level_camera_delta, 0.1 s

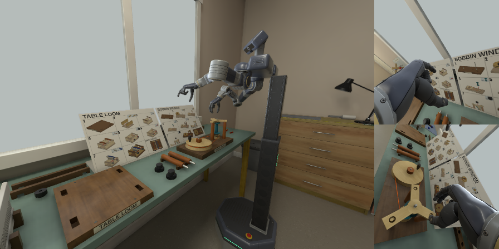R 261 157 1284, 0 100 -2, -95 -1 -32, 42, tips 15 18 124, 23 75 125, 6 75 125, -10 41 66, -21 39 59. L -23 25 1079, -39 91 13, 91 40 -6, 57, tips 15 2 124, 15 -96 125, 6 -44 74, -10 -40 66, -22 -39 60. Base. Camera 438, 0 21 98, 100 0 0

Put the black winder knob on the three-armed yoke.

R499500500500500500501t500500500i500500500m500499500r500500499l500500500 L499500500500500500501t500500501i500500500m500500499r500500500l500500500 B504511503
